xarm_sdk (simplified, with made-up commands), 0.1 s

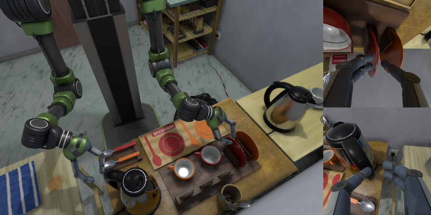R 579 -167 196, 71 28 -64, 36 -93 0, 24, tips 0 -20 145, 12 21 146, -12 21 146. L 591 379 126, 62 41 -67, -35 91 23, 15, tips 0 17 145, 12 -15 147, -12 -15 147. Base. Camera 871 -9 865, -58 18 -80, 33 94 -3
right.set_servo_cartesian([578.8, -167.5, 195.8, -179.8, -50.0, 20.9])
right.set_gripper_position(159)
right.move_thumb(0.0, -20.1, 144.7)
right.move_index(11.5, 20.6, 146.2)
right.move_middle(-11.5, 20.6, 146.2)
left.set_servo_cartesian([590.8, 379.1, 125.9, 161.3, 44.8, -172.1])
left.set_gripper_position(101)
left.move_thumb(0.0, 16.7, 145.3)
left.move_index(11.5, -15.4, 146.8)
left.move_middle(-11.5, -15.4, 146.8)
base.move(0.0, 0.0, 0.0)

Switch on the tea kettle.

right.set_servo_cartesian([578.1, -169.0, 200.0, -179.9, -49.9, 20.9])
right.set_gripper_position(188)
right.move_thumb(0.0, -24.1, 146.2)
right.move_index(11.5, 21.0, 146.3)
right.move_middle(-11.5, 21.0, 146.3)
left.set_servo_cartesian([591.0, 379.1, 125.7, 161.3, 44.8, -172.1])
left.set_gripper_position(41)
left.move_thumb(0.0, 11.7, 145.3)
left.move_index(11.5, -10.4, 146.8)
left.move_middle(-11.5, -10.4, 146.8)
base.move(0.2, 0.0, 0.0)
